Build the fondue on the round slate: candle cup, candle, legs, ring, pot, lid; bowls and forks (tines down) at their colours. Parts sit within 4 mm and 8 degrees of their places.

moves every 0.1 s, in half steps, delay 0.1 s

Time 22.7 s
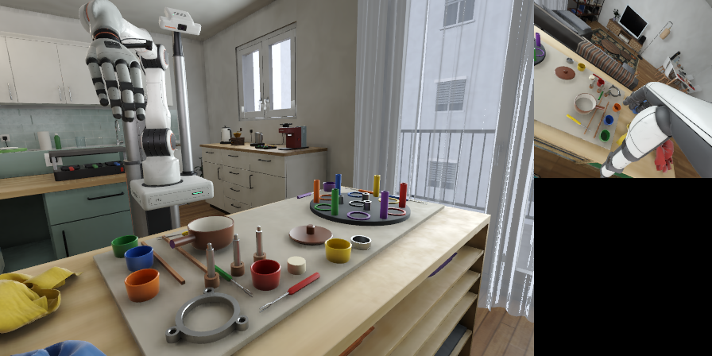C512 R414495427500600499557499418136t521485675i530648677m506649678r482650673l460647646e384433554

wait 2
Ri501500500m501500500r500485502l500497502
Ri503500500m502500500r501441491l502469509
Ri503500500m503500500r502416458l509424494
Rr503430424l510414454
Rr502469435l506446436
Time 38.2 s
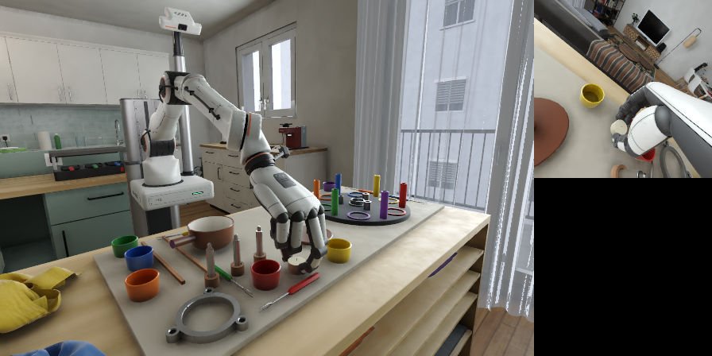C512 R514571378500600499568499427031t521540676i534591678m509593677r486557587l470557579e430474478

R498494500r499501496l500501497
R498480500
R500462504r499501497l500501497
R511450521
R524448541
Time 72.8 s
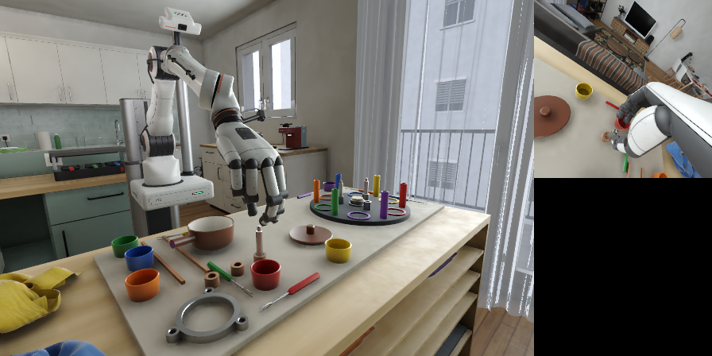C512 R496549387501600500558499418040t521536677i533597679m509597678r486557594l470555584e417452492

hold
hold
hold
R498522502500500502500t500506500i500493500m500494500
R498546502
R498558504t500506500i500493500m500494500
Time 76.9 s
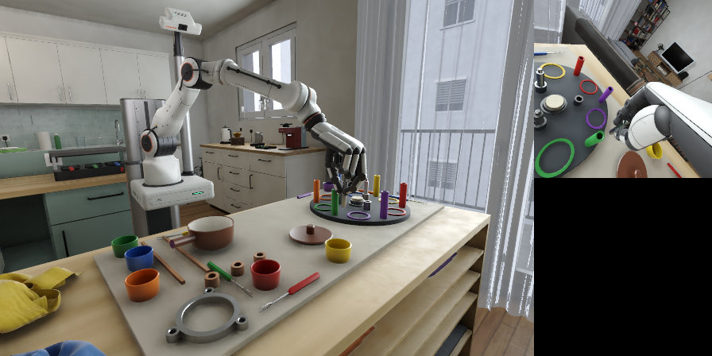C512 R558550442501600498586498449002t521552676i534576678m509575677r486561580l469559572e440460506

R578496572500488496500
R563500557500490496500
R546502542500494498500
R530506530
R519508519502498498500
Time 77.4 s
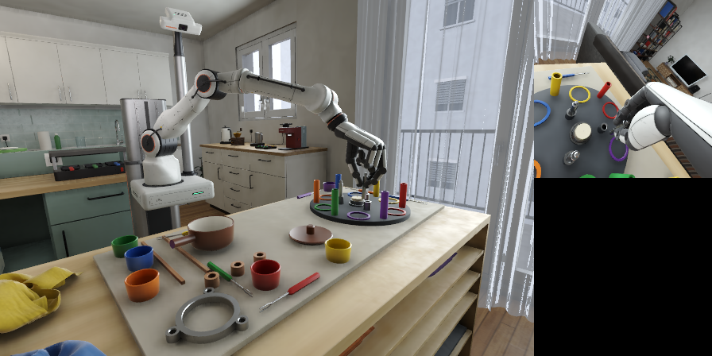C512 R578550459502600497591497459002t521552676i534576678m509575677r486561580l469559572e451469510

R508504508
R500500502500500498500
hold
R498496500500500498500
hold
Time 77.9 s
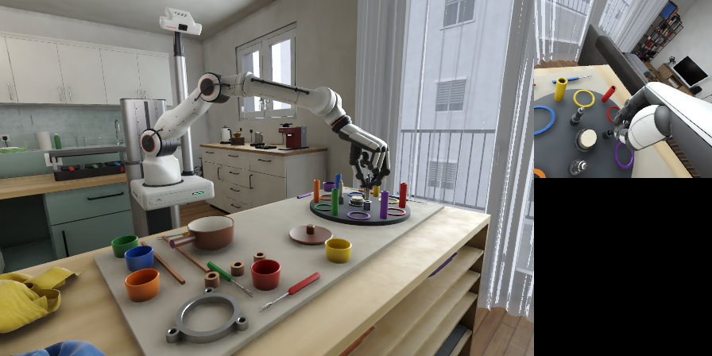C512 R581551462503600498591497460002t521552676i534576678m509575677r486561580l469559572e453471511

R496498500
Rt504512497
R496500500
R496506500
R496510500
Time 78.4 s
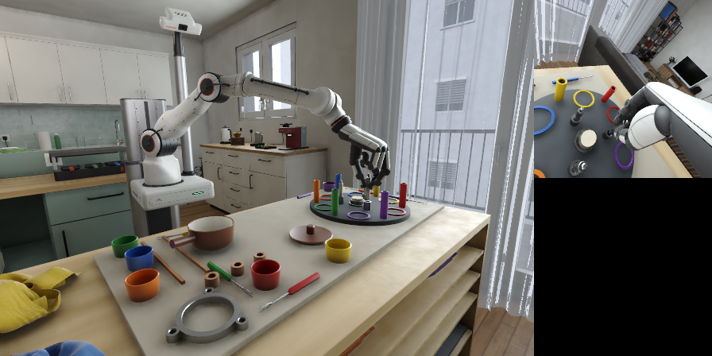C512 R581551462503600498591496460002t521552676i534576678m509575677r486561580l469559572e453471511

R496510502
R498508500
R498508500
R496508500
R496506502
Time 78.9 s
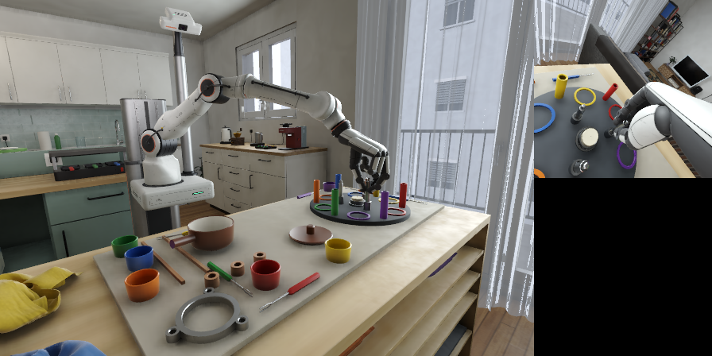C512 R581555462503600498591496460002t521553677i534576678m509575677r486561580l469559572e453472511

R498506500
R498508500
R496510500
R496508502
R496508502
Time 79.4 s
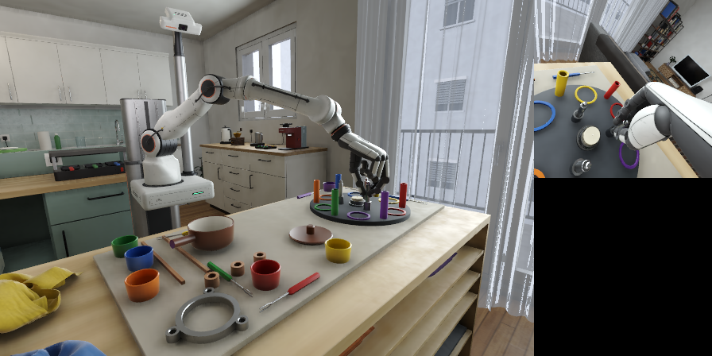C512 R581558462503600498591496460002t521553677i534576678m509575677r486561580l469559572e453472510

R498508500
R498504500
hold
hold
Rt503509497i498492497m500498499
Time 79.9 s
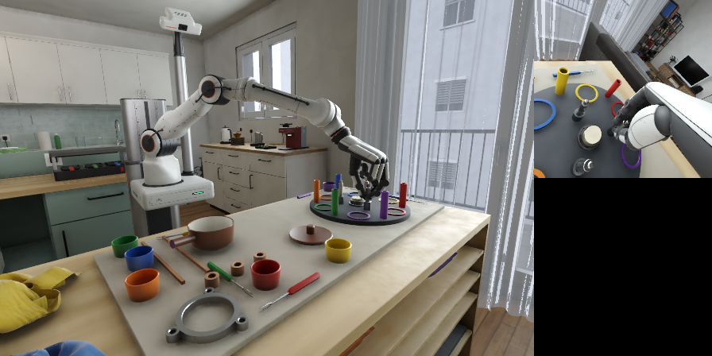C512 R581560462503600498591496460002t521553677i534576678m509575677r486561580l469559572e454473510

Rt501503499i499497499m500499500
Rt500499500i500501500m500501500
R496494500t500499500i500502500m500502500
R496480502t500498500i500502500m500502500
R498464500t500498500i500502500m500503500
R498450500t500495500i500507500m500507500r500499502l500499502
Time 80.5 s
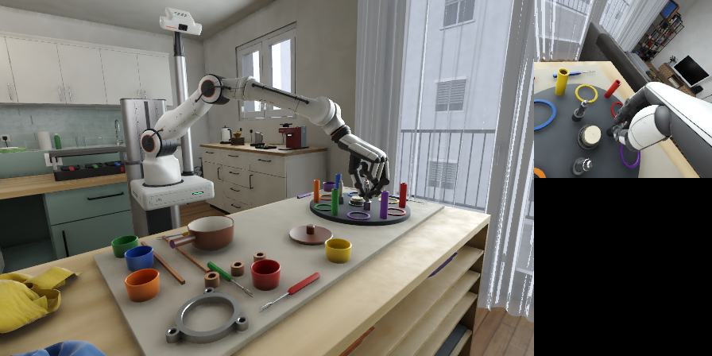C512 R581558462503600498591496460007t521550677i535579679m509577677r486561580l469559572e453472510

R496446500t500490500i499512500m500513501r500498506
R496444500t500486500i499516500m500517501r500498505l501497507
R492444494500502500500t500483500i499517500m500518501r500498509l501499504
R472456470500504500500t500483500i500517500m500518500l501498507
R449468445500506500500t500482500i500517500m500517500r500499507l501499506
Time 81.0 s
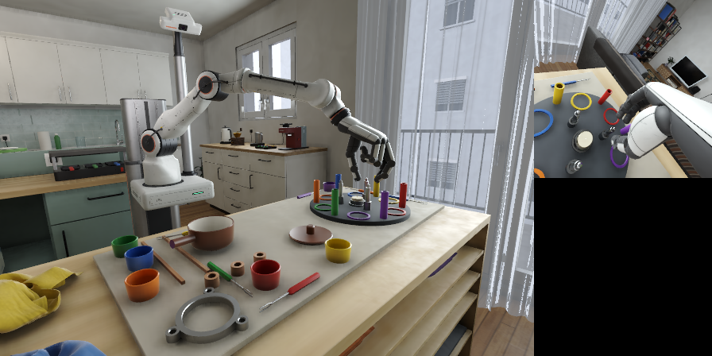C512 R580544461503600498591496459045t521533677i534599679m509599678r486558588l469557578e451469511

R430488424502508500500t500482500i500517500m500517500r500500503
R420500414502510500500t500482500i500517500m500517500r500500502
R417508409500510500500t500482500i500517500m500517500l500500501
R419510412500512500500t500483500i500517500m500518500
R419512412500514502500t500486500i500514500m500515500
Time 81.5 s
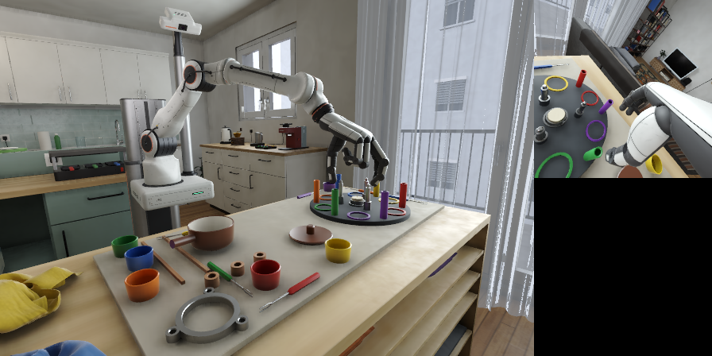C512 R561543439504600498587496451101t521504677i534627679m509627678r486557593l470556584e441461506

R417514407500514502500t500493500
R417514407500514502500
R419514412500514502500
R419512412500516502500
R417514409500516502500
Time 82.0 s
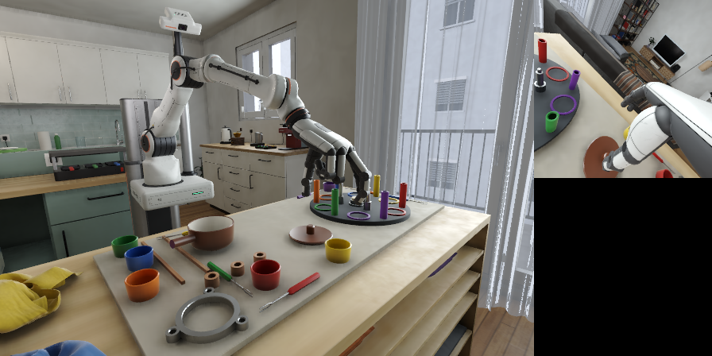C512 R539547415503600498580497440123t521494677i534638679m509638678r486557593l470556584e433459498

R419514412500516502500
R419514412500516502500
R419514412498516502500
R417516409498516502500
R419514410500514500500
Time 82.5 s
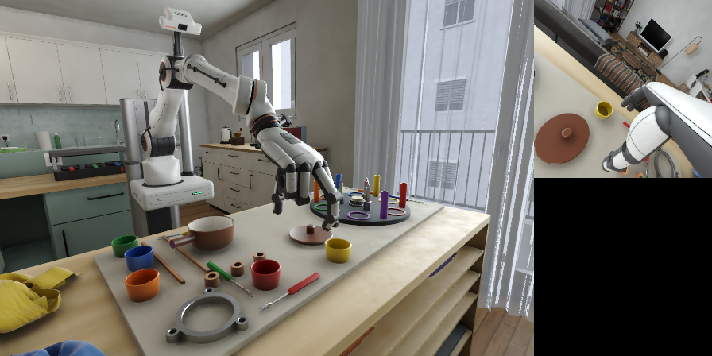C512 R517552390501600499570498429123t521494677i534638679m509638678r486557593l470556584e427461489

R419512410500514500500
R419514410498514502500
R420516414498514502500
R421516412498514500500
R419518412500512500500
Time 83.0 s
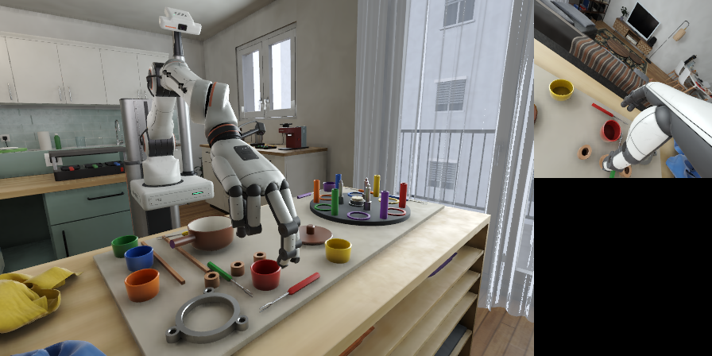C512 R495556366501600499560499420123t521494677i534638679m509638678r486557593l470556584e421468478

R424522416500510500500
R432526424498508502500
R445528441498506502500
R460526458498506500500
R477524477
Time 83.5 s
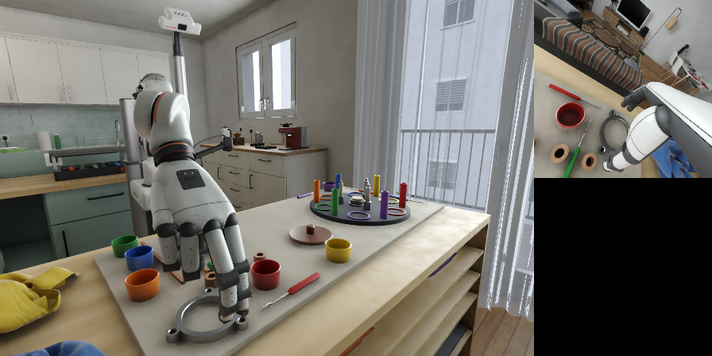C512 R477563346500600500554500416123t521494677i534638679m509639678r486557593l470556584e416482466

R489520487
R496512496
hold
hold
hold
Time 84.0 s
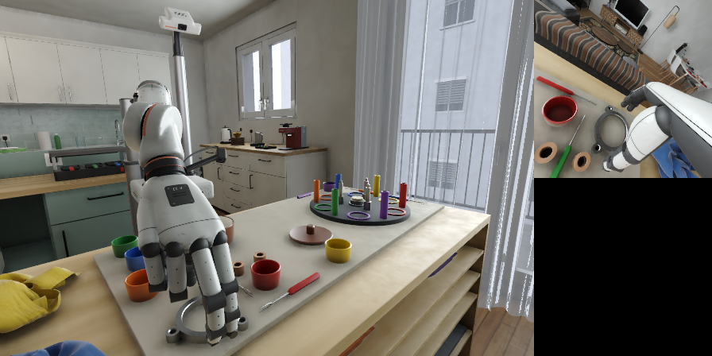C512 R475567343500600500553499415123t521494677i534638679m509639678r486557593l470556584e415486463

R502506506498498500500t500501500m500498500
R504514508498496500500t500507500i500494500m500492500
R502518506500496500500t500511500i500491500m500488500
R502516504500496500500t500510500i500491499m500488500
R500514504t500510499i500492499m500488499
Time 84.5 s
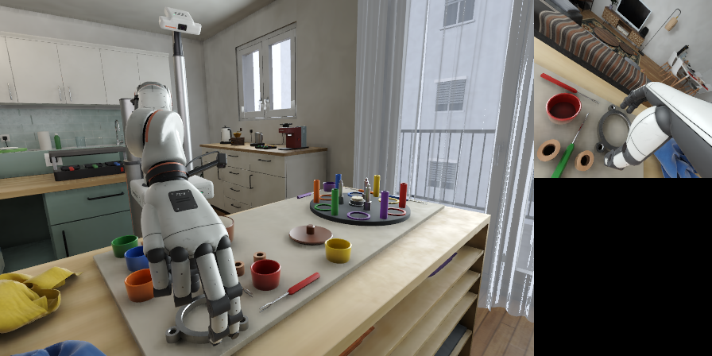C512 R475570344500600499555499416106t521503677i534631679m509629678r486557593l470556584e415486463

R500508502t500509500i500491500m500495500
R498504502t500503500i500495500m500501500
Rt500498500i500499500m500501500
Rt500506500i500498500m500496500r500500499l500500499
Rt501514500i499494500m500492499r500500496l501501496
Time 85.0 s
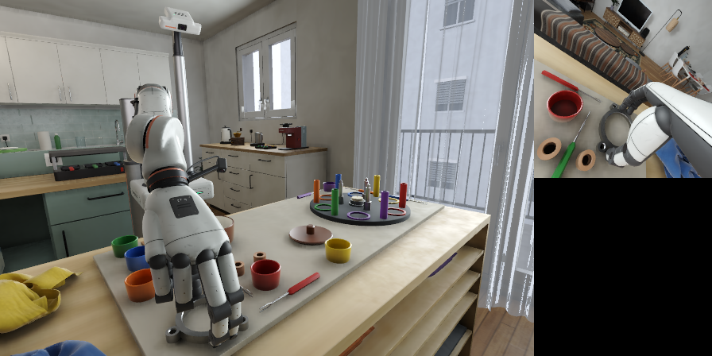C512 R475572344500600499555499417096t521507677i534624678m509625678r486557593l470556584e415487463

Rt501520500i499491500m500490499
Rr500500496l501501496
Ri499491500m500489499r500500496l501501497
Rr500500496l500501497
Rr499501496l500501497
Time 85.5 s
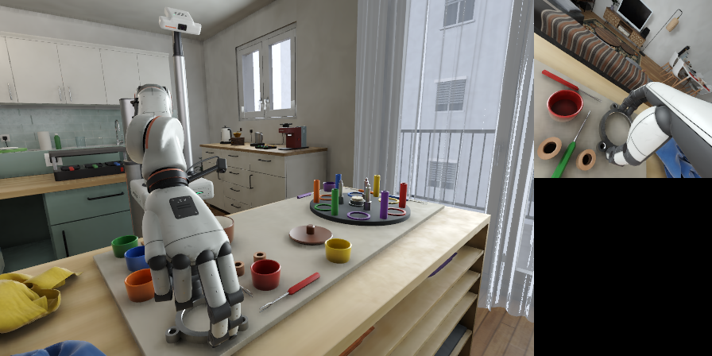C512 R475572344500600499555499417092t521510677i534623678m509623678r486557587l470557578e415487463

Rr499501496l500501497
R500496502
R500480502r500501496l500501497
R502460504500498500500
R509440513498496500500
